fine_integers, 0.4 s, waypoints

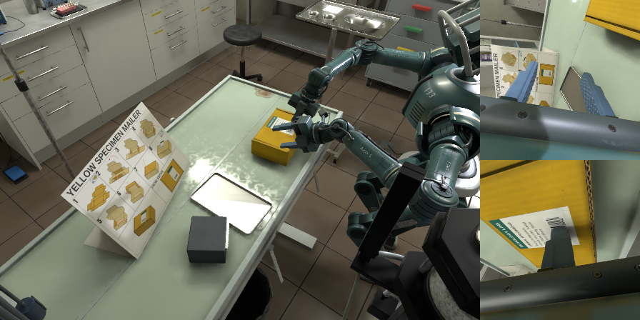R 545 135 88, 28 31 -91, -95 19 -23, 0. L 543 338 195, 87 -9 -48, -47 5 -88, 60. Base. Camera 368 1131 909, 26 -65 -72, -93 -37 0
54484,13521,8791,-17642,20587,712,0,54276,33838,19498,-14965,16567,-9865,6037,0,0,0

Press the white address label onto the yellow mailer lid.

53986,11895,12709,-17704,20655,749,4000,54336,33866,19455,-14977,16568,-9866,6037,8,15,1
